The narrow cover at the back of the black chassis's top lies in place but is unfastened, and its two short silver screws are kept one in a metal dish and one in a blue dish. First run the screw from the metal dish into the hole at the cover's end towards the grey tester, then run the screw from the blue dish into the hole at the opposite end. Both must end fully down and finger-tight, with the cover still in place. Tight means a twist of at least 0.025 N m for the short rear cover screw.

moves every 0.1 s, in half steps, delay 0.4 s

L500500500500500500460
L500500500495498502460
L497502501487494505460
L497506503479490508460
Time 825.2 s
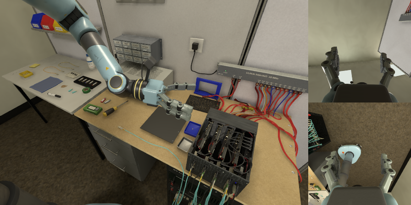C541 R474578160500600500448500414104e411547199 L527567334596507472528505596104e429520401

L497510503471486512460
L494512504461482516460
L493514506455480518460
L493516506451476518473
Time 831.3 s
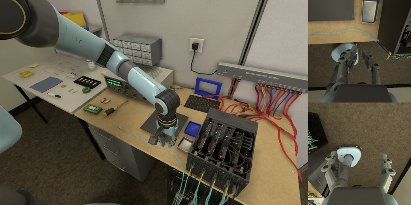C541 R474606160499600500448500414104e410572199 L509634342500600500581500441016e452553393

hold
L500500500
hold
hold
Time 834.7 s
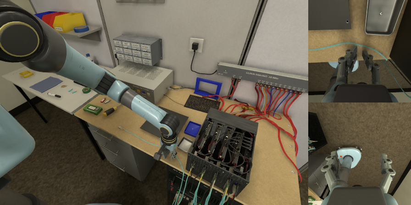C541 R475615160499600500448500414104e411583199 L510665346500600500581500441016e446577381

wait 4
L505470504500500500495
L513444510
L530448521
L547472533
L559488540
L559496540
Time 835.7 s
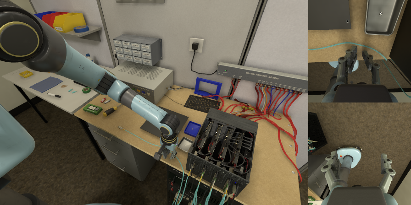C541 R475615160499600500448500414104e411583199 L510665346500600500581500441016e447576382

L554498536
L549500534
L538508527
L527514518
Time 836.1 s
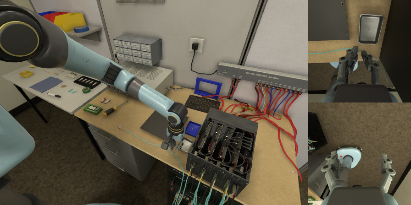C541 R475615160500600500448500414104e411583199 L520656353500600500581500441011e454569387

L515516511
L507512505
L502506501
hold
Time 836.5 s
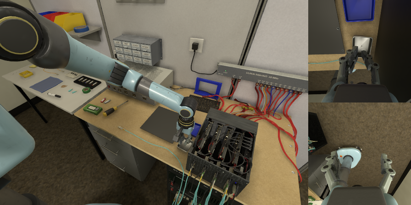C541 R474615160500600500448500414104e411583199 L529656360499600499581500441011e461570383

hold
L500508500
L501518498
L501518498
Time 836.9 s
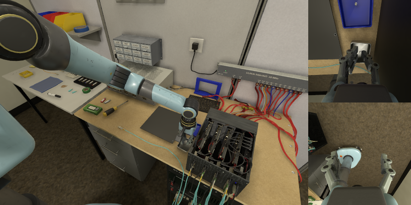C541 R475615160500600500448500414104e411583199 L532660361500600500581500441011e462572381

L501512498
L500508500
L498506499
L498504499
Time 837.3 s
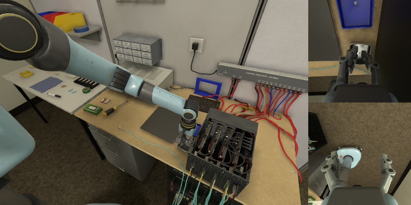C541 R475615160499600500448500414104e411583199 L533662361500600500581500441011e462573379

L500502500
hold
L500500500
hold
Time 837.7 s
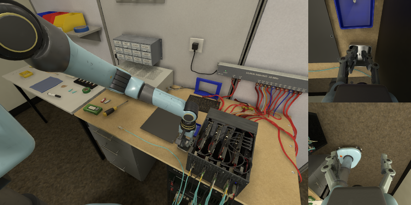C541 R475615160499600500448500414104e411583199 L533664361500600500581500441011e462574378

hold
L498500499500500500497
hold
hold
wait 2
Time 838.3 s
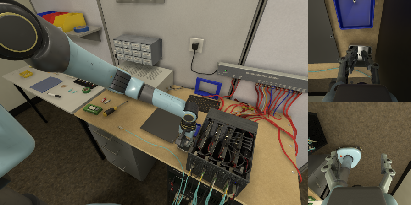C541 R475615160499600500448500414104e411583199 L533664361500600500581500441011e462574377

L500498500
hold
hold
hold
L499498502
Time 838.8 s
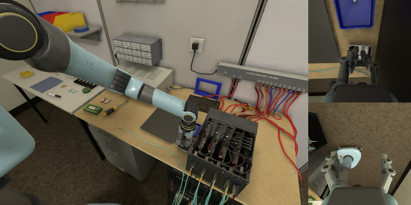C541 R475615160499600500448500414104e411583199 L533664361500600500581500441006e462575377

L499494502
L500490500
L500486500
L498476499
L498470499
L500478500
hold
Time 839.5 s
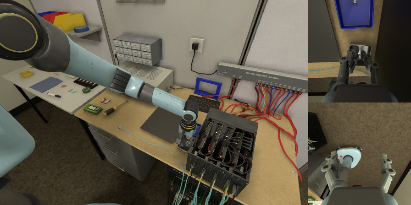C541 R475615160499600500448500414104e411583199 L533663361500600500581500441006e462574378

hold
hold
L506464511500498500500
L514430523
